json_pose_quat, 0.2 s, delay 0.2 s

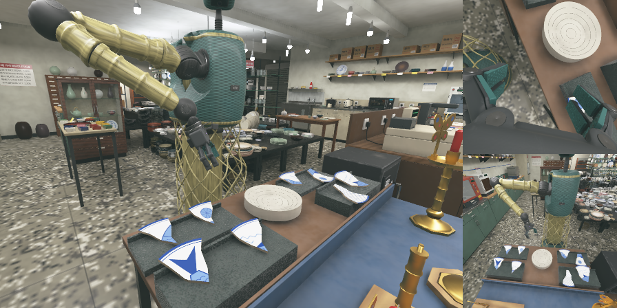R 445 -306 939, 27 36 -89, 80 -59 0, 112. Base. Camera 1130 -772 1213, -75 61 -28, 63 78 2
{"arm": {"position": [0.445, -0.306, 0.939], "rotation": [0.104, -0.868, -0.438, -0.209], "gripper": 0.112}, "base": [0.000, 0.000, 0.000]}

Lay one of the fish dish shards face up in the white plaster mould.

{"arm": {"position": [0.467, -0.326, 0.945], "rotation": [0.077, -0.916, -0.336, -0.208]}}
